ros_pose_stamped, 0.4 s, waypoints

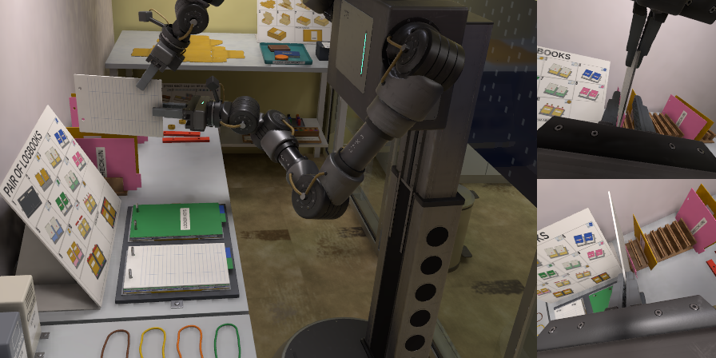R 614 -98 1158, 55 -15 -82, -26 -97 0, 2. L 578 -90 1095, 97 -25 0, -25 -97 0, 23. Base. Camera 613 1293 1616, -20 -87 -46, -98 20 5
right_pose: {position: {x: 0.6139, y: -0.0980, z: 1.1581}, orientation: {x: 0.946, y: -0.123, z: 0.298, w: 0.039}}
right_gripper: {position: 0.0023}
left_pose: {position: {x: 0.5778, y: -0.0904, z: 1.0947}, orientation: {x: 0.700, y: -0.090, z: 0.702, w: 0.091}}
left_gripper: {position: 0.0230}
base: {forward: 0.0000, left: 0.0000, turn_left: 0.000}

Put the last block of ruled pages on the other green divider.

right_pose: {position: {x: 0.6132, y: -0.0971, z: 1.1588}, orientation: {x: 0.946, y: -0.122, z: 0.299, w: 0.039}}
right_gripper: {position: 0.0000}
left_pose: {position: {x: 0.5816, y: -0.0905, z: 1.0949}, orientation: {x: 0.700, y: -0.091, z: 0.702, w: 0.091}}
base: {forward: 0.0000, left: 0.0001, turn_left: 0.000}
